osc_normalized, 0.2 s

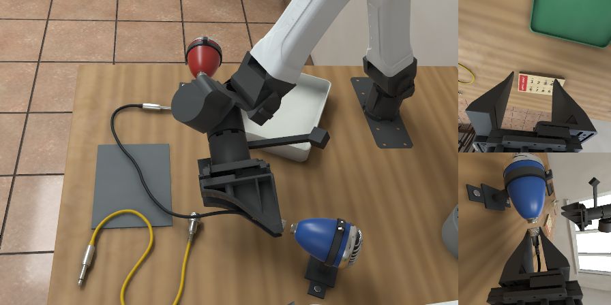R 331 8 76, -10 95 -29, 13 30 95, 18. L 398 294 112, -2 -2 -100, -1 100 -2, 75. Camera 493 394 663, -14 -66 -74, -99 11 9

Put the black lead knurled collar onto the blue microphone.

[-0.012, 0.001, -0.003, -0.005, 0.012, 0.009, 0.79, 0.000, 0.000, 0.000, 0.000, 0.000, 0.000, -1.00]
